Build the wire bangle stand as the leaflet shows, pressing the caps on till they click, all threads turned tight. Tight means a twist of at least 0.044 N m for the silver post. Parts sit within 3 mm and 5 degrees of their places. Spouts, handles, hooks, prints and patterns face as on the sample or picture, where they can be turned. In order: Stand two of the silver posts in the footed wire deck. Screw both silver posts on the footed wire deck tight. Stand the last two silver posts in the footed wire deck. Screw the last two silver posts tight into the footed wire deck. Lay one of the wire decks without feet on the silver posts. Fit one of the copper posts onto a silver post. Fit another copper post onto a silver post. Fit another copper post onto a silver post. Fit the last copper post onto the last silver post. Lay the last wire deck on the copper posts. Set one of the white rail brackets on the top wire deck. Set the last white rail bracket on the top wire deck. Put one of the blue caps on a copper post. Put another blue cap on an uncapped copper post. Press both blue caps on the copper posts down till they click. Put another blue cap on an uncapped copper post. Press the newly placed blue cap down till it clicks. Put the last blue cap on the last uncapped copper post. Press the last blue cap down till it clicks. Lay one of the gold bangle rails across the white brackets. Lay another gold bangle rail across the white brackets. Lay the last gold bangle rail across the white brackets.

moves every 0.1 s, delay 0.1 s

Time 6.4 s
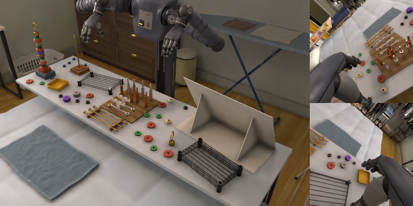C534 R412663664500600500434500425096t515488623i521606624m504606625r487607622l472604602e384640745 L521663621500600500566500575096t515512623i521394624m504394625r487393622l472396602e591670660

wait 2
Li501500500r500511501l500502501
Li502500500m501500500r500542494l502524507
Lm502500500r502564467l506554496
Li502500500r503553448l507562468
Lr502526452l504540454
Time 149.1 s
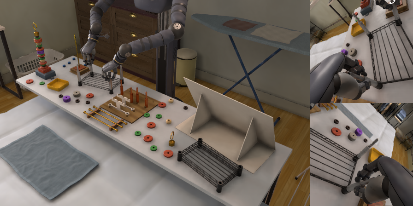C534 R397714685500600500447500415009t515534624i523556625m506559625r490540559l479540553e396665787 L435714631500600499598499478004t525461622i523438625m505447623r490460559l479460554e528648656

Rt500504499 L500498501501526501500t485492497i500508498m501497501l500499498
Rt500504499i500501500m500498499r499501500 L499498502500515500500t485495498i499507498m501495502r500499498
Rl500500501 Lt485497498i499506498m501493502r500499499l500499499
Rt500506498i500500501 L500499502t486499499i500506498l500499499
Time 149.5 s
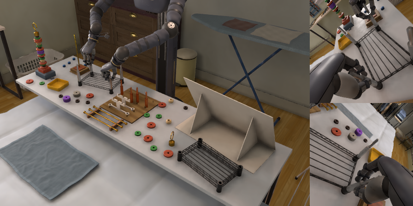C534 R397713685500600500447500415011t515533624i523557624m506560625r490542557l478541552e396665786 L435713631500600500590500456002t526460622i523437625m506448622r490459557l478459552e521647657

Rt500507498i500498500m500496499r500501500 L500499502500501500500t486501500i500505499m501492503r499498499
Rt501508497r500501499l500500499 Lt485498499i499510497m501493503
Rt501505499m500497499 Lt493498500i499508498m501496502r500499500
Rt500501500i500501500m500499500r500499500l501500500 L500499502500500500500t497499500i500502499m500499500r500501500
Rt500499500i500502500m500501500l500500501 L501499503500498500500t500501500i500498500
Rt500498500i500504500m500503500 L501499504500492500500t499502500i500497500m500497500r500501500
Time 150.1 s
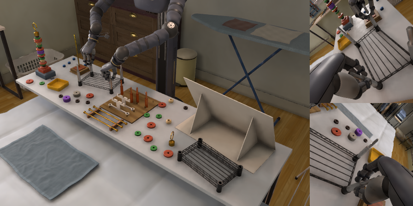C534 R397713685500600500447500415011t515532624i523556625m506560625r490542557l478541552e396665786 L435713632500600500590500456003t528461622i524437625m505449622r490458556l478458551e522647657

Rt500497500i500505501m500504500 L500500504500485500500t498504500i500496500m500495500
Rt500497500i500505500m500505500 L500500503500474499500
Ri500505500r500500501l501500501 L500499502500464500500m500496500e527510502
Rr500499504 L500500502499460501500i500501500e524521512
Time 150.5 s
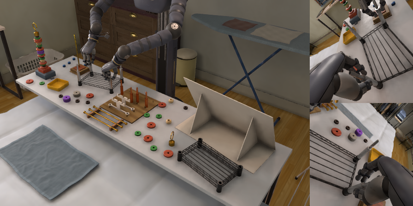C534 R397713685500600500447500415019t515529624i523562625m506564625r490541558l478541553e396665786 L435713633501600500599499483011t526465622i524433625m505445622r490458556l478458551e531650657

R500500501l501498503 L500500501499459501500e515529520
Ri500502501l501498503 L500500500500457500500
Rr500500502l500499502 L499500500500456500500
Rr500500502l500500502 L499499500499456500500
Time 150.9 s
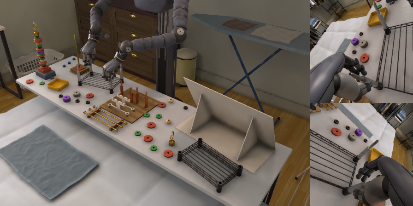C534 R397713685500600500447500415022t515528624i524565625m506566625r490540562l479539556e396665787 L435713633500600500590500543012t526466622i524434625m505443622r490458556l478458551e534660665

Rr500500502 L499500500499457500500
Rr500500502l501499502 L499500500500463500500t501498499
Rr500500502l500500502 L499500500500472500500t501497499
Rr500500502 L500500499499483499500t501496499
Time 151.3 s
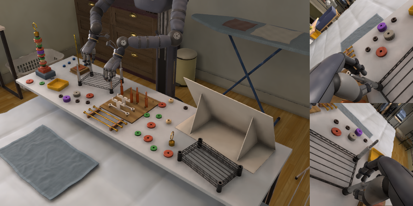C534 R397713686500600500447500415023t515528624i524566626m506566625r490540564l479539558e396665787 L435713633499600500553500585013t526467622i524435625m505443622r490458556l478458551e527667672

Rl500500501 L500500499
Rr500500501
Rl501500501 Lt500496499
R500499500t500497500i500503500m500503500 Lt499499499i500497500m500495501r500500501l500501501
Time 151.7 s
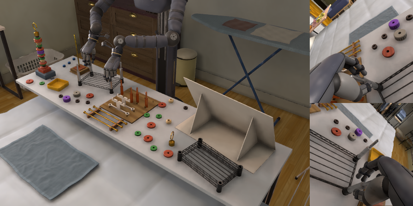C534 R397713686500600500447500415023t515528624i524566626m506566625r490540566l478539559e396665787 L435713633500600500544501590013t526466622i524435625m505443622r490458556l478458551e526667673

R500495500t500489500i500511500m500511500 L500495499t494503501m500492502r500501502l500500503
R500488500t500481500i500519500m500519500 L500488500t491506501m501491502r500501506l500501504
R500476502500499500500t501476500i500524500m500524500 L500476500t488507502m501494502r500501505l501503504
R500465506500498500500 L502467501t489507501m501496501l501502505
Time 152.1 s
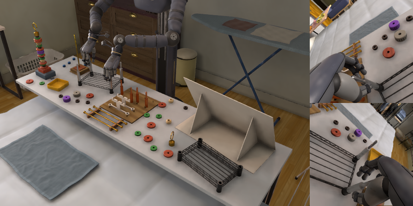C534 R397711686500600500447500415041t514519625i524576626m506575626r490540566l479539560e396665787 L435711633500600499544501590021t522470623i524432625m506436624r490459559l478458553e525667673

R502459518500493500500 L507465508501501500500t496503501m500498501r500500502l500500503
R502460531500488500500t500496500e478478528 L513468516501502500500t500501500r500500502l500500503
R503466541500484500500e476473540 L523476527500503500500r500500502
R503472546500482500500 L532484537500505499500r500500502e532505501
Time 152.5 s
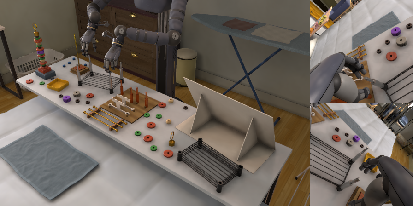C534 R398694695500600499458499409077t515501625i524593626m506593625r490540566l479539560e386655797 L439696637499600500546501589028t514475624i524432625m506432625r490460563l478460558e531666670

R504480545501482500500 L537492542500505499500t501500500r500500502l501500501e537506504
R504484538501484499500 L538496543500505500500r500500502e538506507
R503490527500489499500 L538501543501505500500e538506510
R501494517500493499500 L538502542501505499500
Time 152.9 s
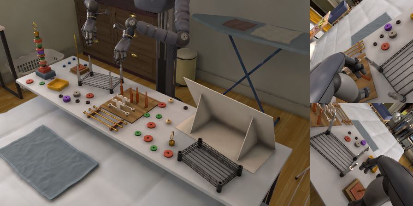C534 R399685712500600500481500402077t515500625i524593626m506593625r490540566l479539560e381644815 L454692655499600499552501585028t515475624i524432625m506432625r490460566l479461560e547668673

R500497508 L538504543501505499500
L537504543501506499500
L534504539501505500500
L529503533500504500500e529496509
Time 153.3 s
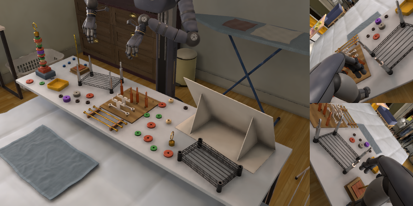C534 R399684715500600500486500401077t515500625i524593626m506593625r490540566l479539560e381642817 L470693673500600500559500581028t515475624i524432625m506432625r490460566l479461560e563669679

L521502524500503499500
L513501515
L505501507501501500500
hold
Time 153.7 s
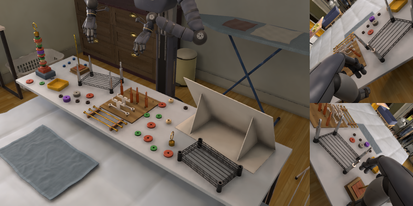C534 R399684715500600500485500401077t515500625i524593626m506593625r490540566l479539560e381642817 L478694681500600499561501579028t515475624i524432625m506432625r490460566l479461560e568668681

L500500500
hold
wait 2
L500500499
L499501499
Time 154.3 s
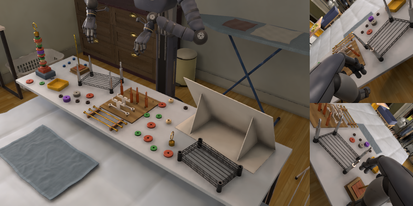C534 R399684715500600500485500401077t515500625i524593626m506593625r490540566l479539560e381642817 L478694682500600500562500579028t515475624i524432625m506432625r490460566l479461560e569668681

hold
L500500500
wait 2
Re503504500
Re508513500
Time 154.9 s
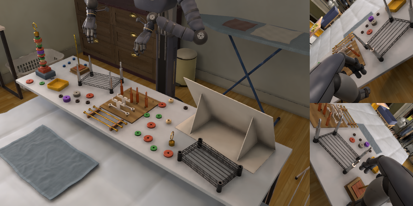C534 R399684715500600500485500401077t515500625i524593626m506593625r490540566l479539560e381642817 L478694682500600500562500579028t515475624i524432625m506432625r490460566l479461560e569668681

Re512520500
Re514524499
Re516524498
Re516522497
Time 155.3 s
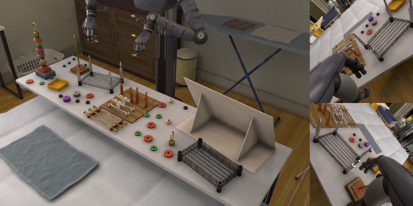C534 R399684715501600500485500401077t515500625i524593626m506593625r490540566l479539560e387652817 L478694682500600500562500579028t515475624i524432625m506432625r490460566l479461560e569668681

hold
hold
hold
B500500502
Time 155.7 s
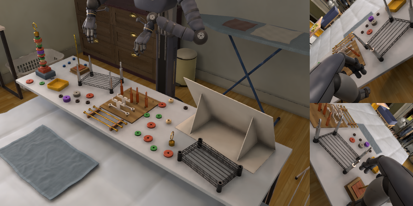C534 R399684715500600500485500401077t515500625i524593626m506593625r490540566l479539560e389655816 L478694682500600500562500579028t515475624i524432625m506432625r490460566l479461560e569668681

B500500509
B500500518
B500500528
R501500499 L501500499 B500500536
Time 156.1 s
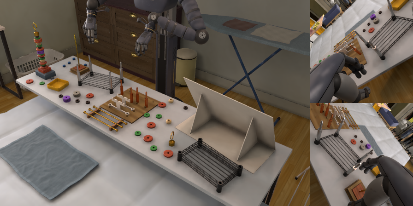C534 R402684710500600500490500401077t515500625i524593626m506593625r490540566l479539560e388655811 L482694681500600500558500581028t515475624i524432625m506432625r490460566l479461560e573668684

B500500544
R501500499 B500500552
B500500559
L501500500 B500500565
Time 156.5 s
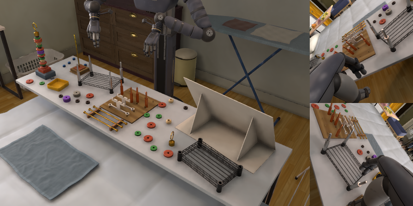C534 R413684695500600500505500400077t515500625i524593626m506593625r490540566l479539560e383655792 L496694678500600500545500589028t515475624i524432625m506432625r490460566l479461560e586667695

B500500570
B500500575
B500500578
B500500581
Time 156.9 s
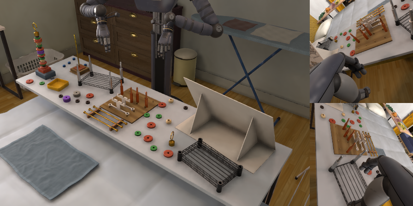C534 R432684677500600500526500404077t515500625i524593626m506593625r490540566l479539560e382655765 L517694678500600500525500597028t515475624i524432625m506432625r490460566l479461560e601667714

R501499500 B500500583
B500500584
B500500584
R500500500 B500500583
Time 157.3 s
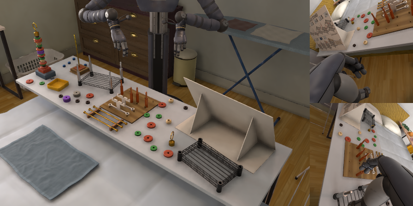C534 R458684662500600500549500413077t515500625i524593626m506593625r490540566l479539560e388655735 L541694684500600500500500600028t515475624i524432625m506432625r490460566l479461560e613667739

B500500580
L500500501 B500500577
B500500573
B500500568
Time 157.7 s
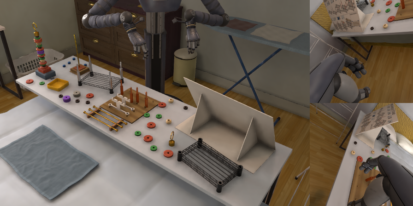C534 R486684653500600500568500427077t515500625i524593626m506593625r490540566l479539560e400655709 L560694694500600500477500597028t515475624i524432625m506432625r490460566l479461560e618667765

B500500562
R499500500 B500500555
B500500548
B500500540
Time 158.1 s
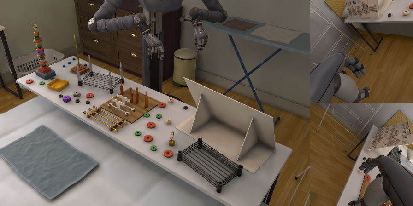C534 R506684652500600500579500439077t515500625i524593626m506593625r490540566l479539560e413655692 L573694704500600500462500592028t515475624i524432625m506432625r490460566l479461560e618667784

R499500500 L499500499 B500500532
B500500523
R499500500 B500500514
R498500500
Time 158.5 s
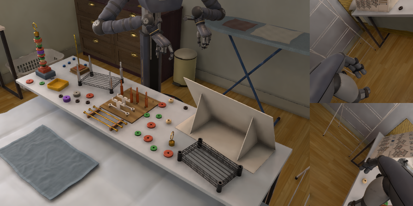C534 R514684652500600500583500445077t515500625i524593626m506593625r490540566l479539560e418655686 L578694709500600500455500589028t515475624i524432625m506432625r490460566l479461560e617667791

hold
hold
hold
hold
R497500497500498500500
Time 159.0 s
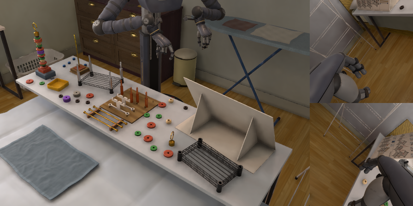C534 R514684652500600500584500445077t515500625i524593626m506593625r490540566l479539560e419655686 L578694709500600500455500589028t515475624i524432625m506432625r490460566l479461560e617668792

R491501492500496500500
R483503485500493500500
R475504479500490500500
R466504474500486500500
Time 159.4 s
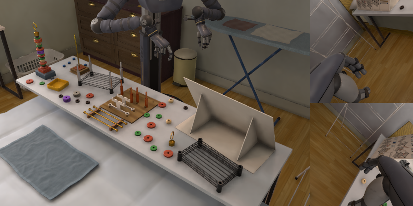C534 R509685648500600500588500452077t515500625i524593626m506593625r490540566l479539560e413649686 L578694709500600500455500589028t515475624i524432625m506432625r490460566l479461560e617668792

R459505471500484500500
R454505471500482500500
R452505473500481499500
R452505477500481499500
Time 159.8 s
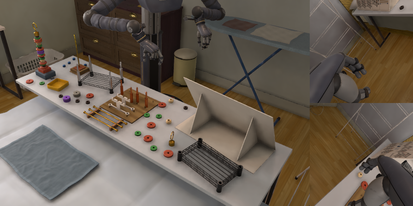C534 R492687636500600500597500474077t515500625i524593626m506593625r490540566l479539560e404637687 L578694709500600500455500589028t515475624i524432625m506432625r490460566l479461560e617667792

R451506481500481500500
R450506484499481500500
R448506488499481500500
R447506492500481501500
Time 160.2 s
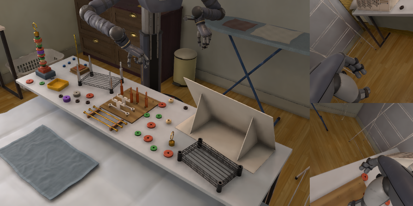C534 R470690627501600500600499501077t515500625i524593626m506593625r490540566l479539560e401633688 L578694709500600500455500589028t515475624i524432625m506432625r490460566l479461560e617667792

R446506495500481501500
R447506498500481500500
R448506501500482500500
R454505503500484501500
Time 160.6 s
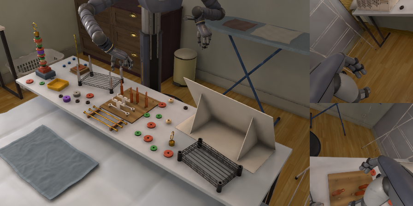C534 R448692626501600500596499528077t515500625i524593626m506593625r490540566l479539560e400631688 L578694709500600500455500589028t515475624i524432625m506432625r490460566l479461560e617667792

R462504505500487501500
R474502504500491501500
R485501503500494501500
R493501501
